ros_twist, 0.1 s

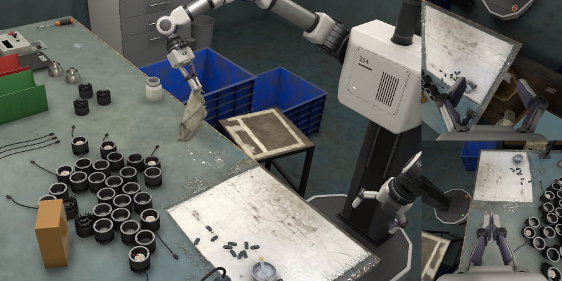R 607 -366 288, -6 71 -70, 100 9 0, 2. L 538 325 210, 0 -34 -94, -34 88 -32, 96. Camera 1404 721 1060, -50 -63 -59, -80 60 4

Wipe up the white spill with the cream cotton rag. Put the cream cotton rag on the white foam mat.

right_twist: {linear: {x: 0.005, y: -0.151, z: -0.016}, angular: {x: 0.00, y: 0.00, z: 0.00}}
right_gripper: {position: 0.001}
left_twist: {linear: {x: 0.000, y: 0.001, z: 0.000}, angular: {x: 0.00, y: 0.00, z: 0.00}}
left_gripper: {position: 0.096}
